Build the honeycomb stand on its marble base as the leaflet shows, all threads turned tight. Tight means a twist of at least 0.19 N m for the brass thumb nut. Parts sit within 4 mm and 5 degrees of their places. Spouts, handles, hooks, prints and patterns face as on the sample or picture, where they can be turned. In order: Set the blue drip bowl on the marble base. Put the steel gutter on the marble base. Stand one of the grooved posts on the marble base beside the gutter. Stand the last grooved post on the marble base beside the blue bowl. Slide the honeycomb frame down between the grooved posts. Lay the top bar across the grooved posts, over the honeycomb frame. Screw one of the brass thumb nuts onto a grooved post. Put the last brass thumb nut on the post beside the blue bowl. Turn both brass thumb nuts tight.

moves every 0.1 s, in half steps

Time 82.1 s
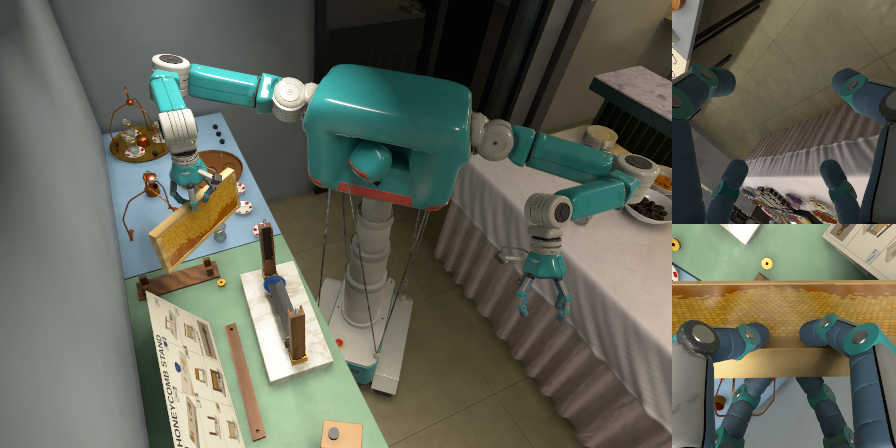C545 R422684447499600499405498468030t500478622i523500623m500521622r479500622e397639517 L620691380507581442464556575081t500548623i548500623m500453623r452500623e679654448

R579444470499462502500e504510427
R581458471499462502500e508510425
R584472471500462500500e511510425
R584482471500462500500
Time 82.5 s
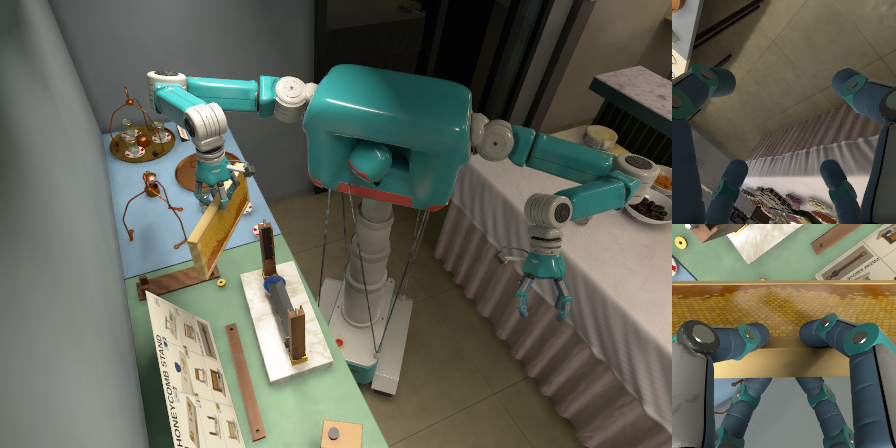C545 R439678441498600498418498443029t500478622i523500623m500521623r479500622e399641501 L620691380507581442464556575081t500548623i548500623m500453623r452500623e679654448

R584484471498462499500
R584486471497462501500e526496428
R584486471499462502500e535486425
R584486471499462502500e537482429
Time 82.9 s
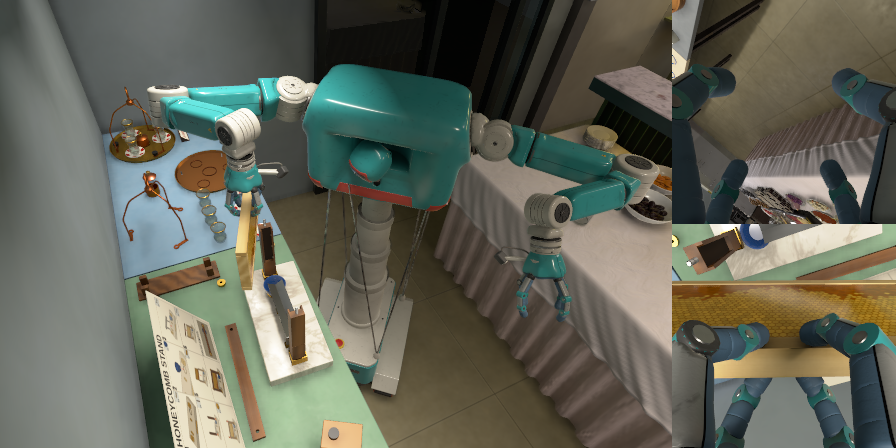C545 R457677434498600497438496422029t500478622i523500623m500521623r479500622e405641484 L620691380507581442464556575081t500548623i548500623m500453623r452500623e679654448

R584488471500464500500e542478432
R580492473500464500500e542488436
R561516482500472500500e535510449
R541540487498482499500t500528482i457501463m500458463e519526469
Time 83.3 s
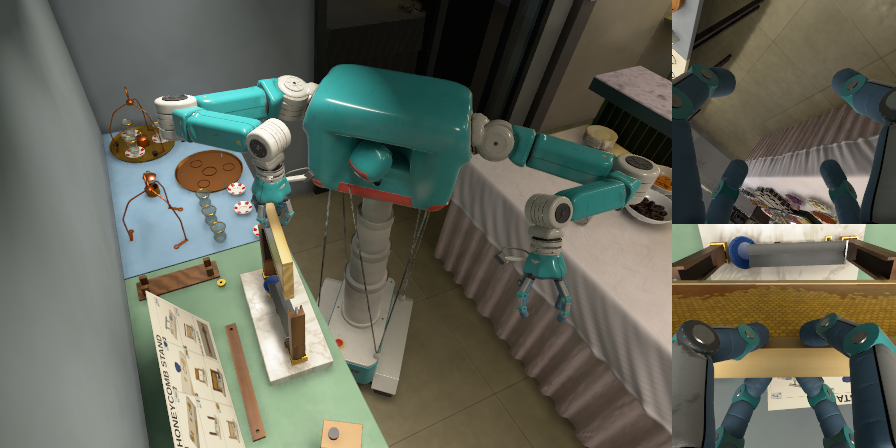C545 R472680428498600497458496410030t500478622i523500623m500521623r479500622e413640471 L621691380507581442464556575081t500548623i548500623m500453623r452500623e679654448

R518542495500492500500e504526488
R504528501e499514497
R502510504
hold
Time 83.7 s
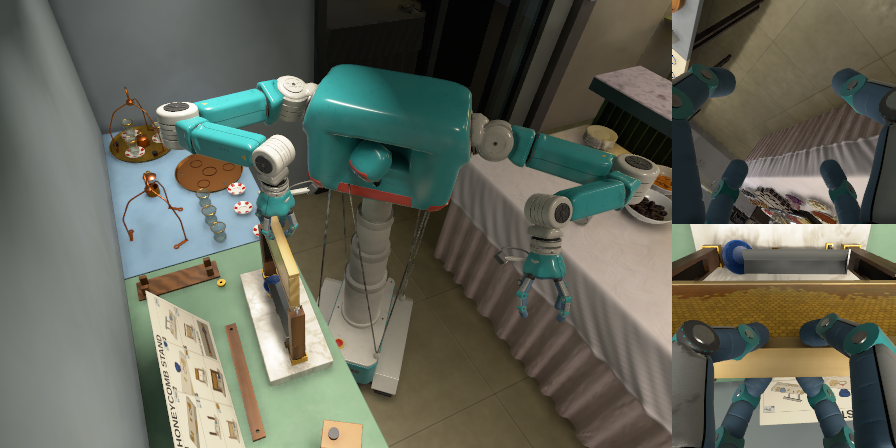C545 R473687428498600497460497409030t500478622i523500623m500521623r479500622e414644469 L620691380507581442464556575081t500548623i548500623m500453623r452500623e679654448

hold
R501488503
hold
hold
R502488504
hold
hold
R501488503
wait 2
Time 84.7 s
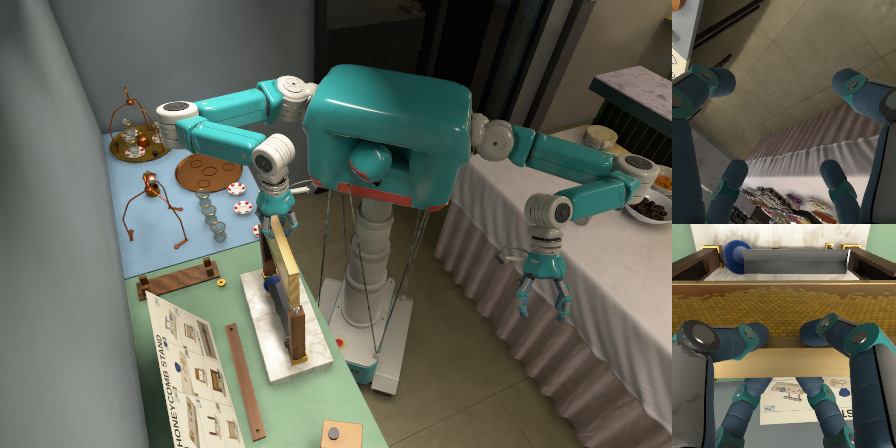C545 R473687428498600497460497409030t500478622i523500623m500521622r479500622e414644469 L620691380507581442464556575081t500548623i548500623m500453623r452500623e679654448

R501492503
R501494503
hold
R502494504498498499500
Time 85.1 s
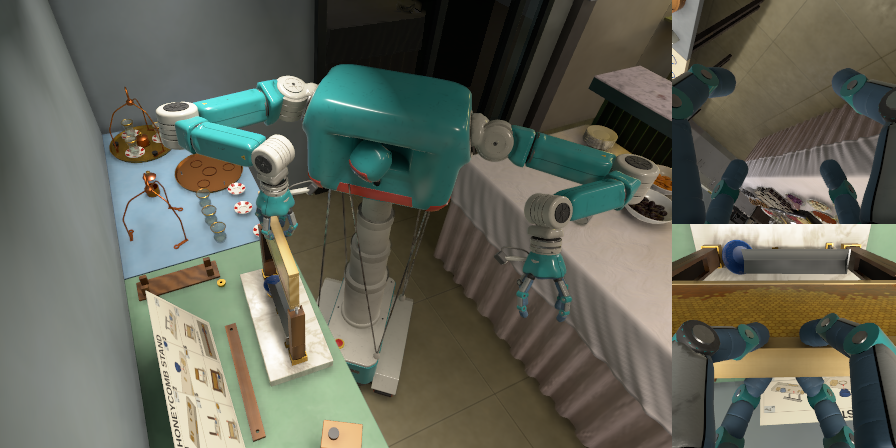C545 R473688428498600497460497409030t500478622i523500623m500521622r479500622e414644469 L620691380507581442464556575081t500548623i548500623m500453623r452500623e679654448

R502496504
R501498503
R501502503t500528483i457501463m501458462r540501467
R501504503
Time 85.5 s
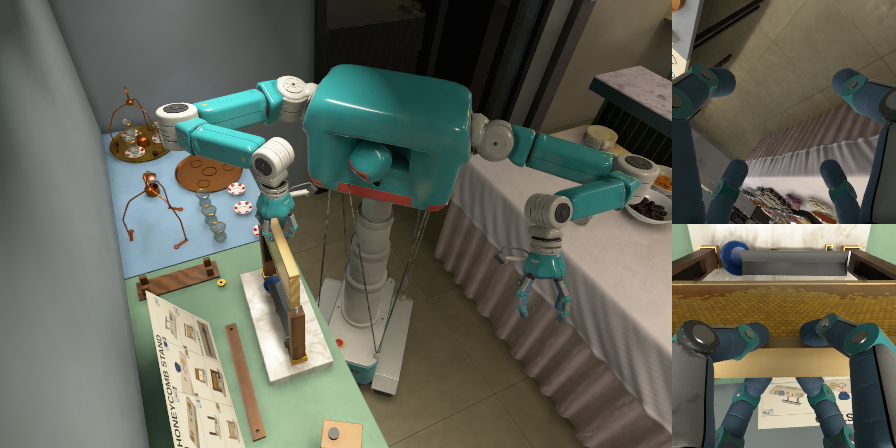C545 R473690428499600496460496408030t500478622i523500623m500521622r479500622e414645469 L620691380507581442464556575081t500548623i548500623m500453623r452500623e679654448

hold
hold
R503490502
Ri457501462r540501467
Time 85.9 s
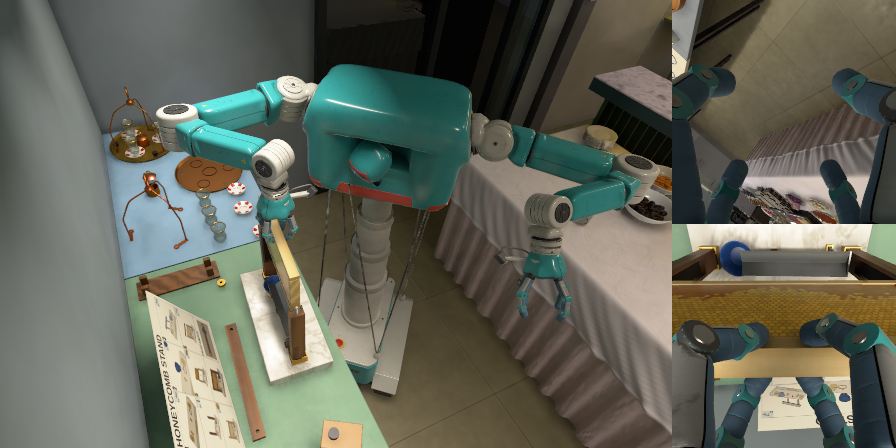C545 R473691428499600496460496408030t500478622i523500623m500521622r479500622e414646469 L620691380507581442464556575081t500548623i548500623m500453623r452500623e679654448

R501492503
R501502503
R501516503
R501532503i457501462r540501467
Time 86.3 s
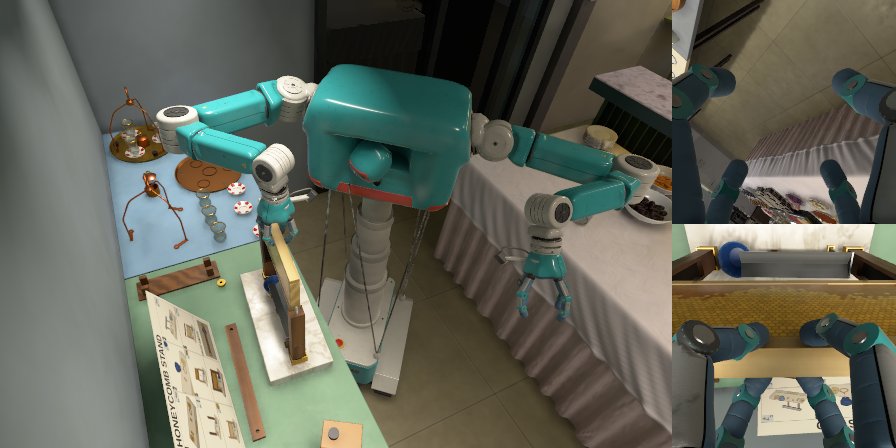C545 R473694428499600496460496408030t500478622i523500623m500521622r479500622e413648469 L620691380507581442464556575081t500548623i548500623m500453623r452500623e679654448

R501542503i457501462r540501467
R502548504i457501462m501458461r540501467
R502550504i457501462m501458461r540501467
R501550503i457501462m501458461r540501467
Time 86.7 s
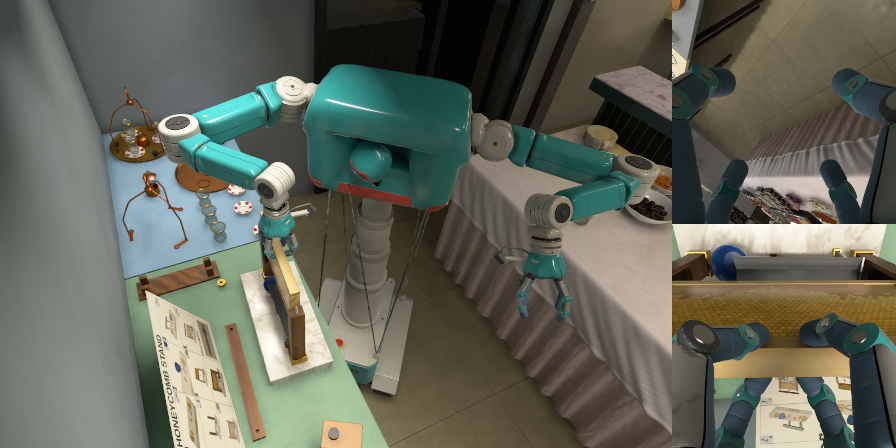C545 R473707428499600496460496408030t500478622i523500623m500521622r479500622e413654470 L620691380507581442464556575081t500548623i548500623m500453623r452500623e679654448

R501548503i457501462m501458461r540501467
R501546503i457501462m501458461r540501467
R503544502i457501462m501458461r540501467
R501532503t500527484i457501462m501458461r540501467
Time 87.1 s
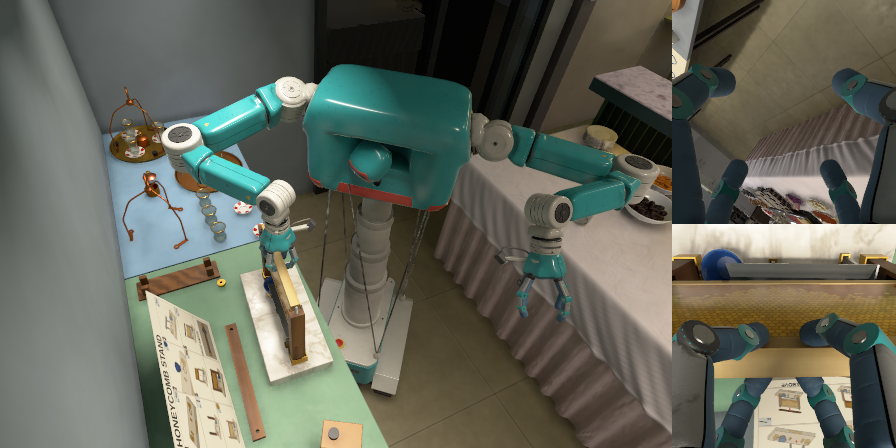C545 R473719428499600496460496408030t500478622i523500623m500521622r479500622e413661470 L620691380507581442464556575081t500548623i548500623m500453623r452500623e679654448

R501520503i457501462m501458461r540501467
R501512503i457501462m501458461r540501467
R503506502i457501462m501458461r540501467
Ri457501462m501458461r540501467
